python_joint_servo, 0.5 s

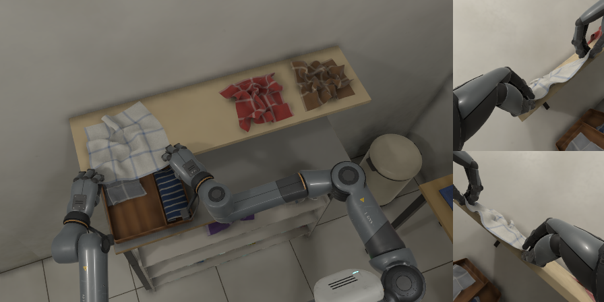R joints 91 23 -81 92 10 -67 95, 629 213 342, 64 21 -74, 70 24 67, 4, tips 17 37 124, 24 57 125, 6 57 125, -13 53 122. L joints -1 80 15 107 101 -28 -16, 628 420 344, 63 -27 -73, -68 26 -69, 1, tips 17 -38 123, 24 -55 124, 6 -56 125, -13 -54 121. Torso joints 577. Base. Camera 19 290 1501, 44 -18 -88, -34 -94 3
right.servo_j([1.580, 0.396, -1.419, 1.611, 0.177, -1.173, 1.649])
right.gripper.move(0.004)
right.move_thumb(0.017, 0.037, 0.124)
right.move_index(0.024, 0.057, 0.125)
right.move_middle(0.006, 0.057, 0.125)
right.move_ring(-0.013, 0.053, 0.122)
left.servo_j([-0.010, 1.392, 0.265, 1.859, 1.769, -0.482, -0.281])
left.gripper.move(0.001)
left.move_thumb(0.017, -0.038, 0.123)
left.move_index(0.024, -0.055, 0.124)
left.move_middle(0.006, -0.056, 0.125)
left.move_ring(-0.013, -0.054, 0.121)
torso.move(0.577)
base.move(0.000, 0.000, 0.000)

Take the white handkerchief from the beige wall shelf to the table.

right.servo_j([1.580, 0.396, -1.415, 1.616, 0.188, -1.177, 1.644])
right.gripper.move(0.000)
right.move_thumb(0.017, 0.047, 0.123)
right.move_index(0.023, 0.049, 0.125)
right.move_middle(0.006, 0.048, 0.125)
right.move_ring(-0.013, 0.048, 0.121)
left.servo_j([-0.013, 1.397, 0.269, 1.858, 1.770, -0.491, -0.274])
left.gripper.move(0.000)
left.move_thumb(0.017, -0.043, 0.123)
left.move_index(0.024, -0.049, 0.124)
left.move_middle(0.006, -0.048, 0.125)
left.move_ring(-0.013, -0.048, 0.121)
